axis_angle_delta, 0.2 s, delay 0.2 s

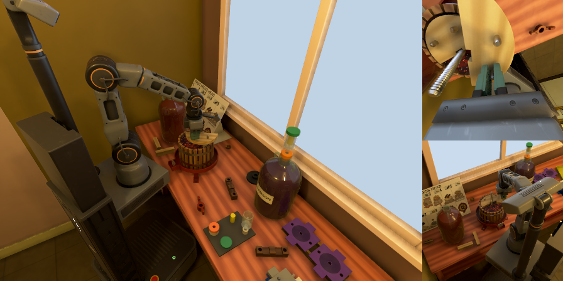R 311 -159 267, -1 1 -100, -63 -78 0, 9. Base. Camera -303 -705 874, 64 47 -61, 60 -80 2

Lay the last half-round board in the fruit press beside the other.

position: -0.3 7.3 -0.4; rotation: -0.01 0.00 -1.00 33.3; gripper: 0.0
base: 0.0 0.0 0.0
